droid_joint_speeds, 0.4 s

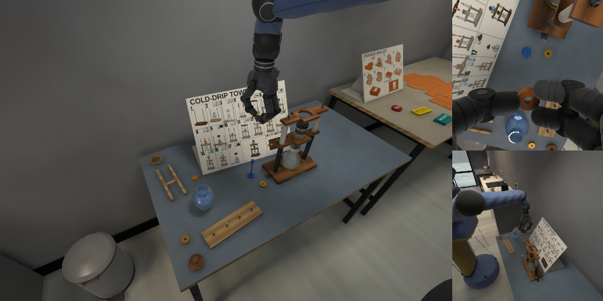R joints 125 38 -124 109 -71 22 -56, 738 -243 342, 0 0 -100, -85 -53 0, 11, tips 0 -19 158, 15 15 160, -15 15 160. Torso joints 672. Base. Head -10 43. Camera 138 -20 772, 72 -13 -69, -18 -98 0

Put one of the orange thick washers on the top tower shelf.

[0.16, 0.25, -0.19, -0.21, -0.14, 0.06, -0.52, 1.00, 0.000, 0.000, 0.000, 0.000, 0.000, 0.000, 0.000, 0.000, 0.000, 0.002, 0.000, 0.000, 0.000, 0.00, 0.00]
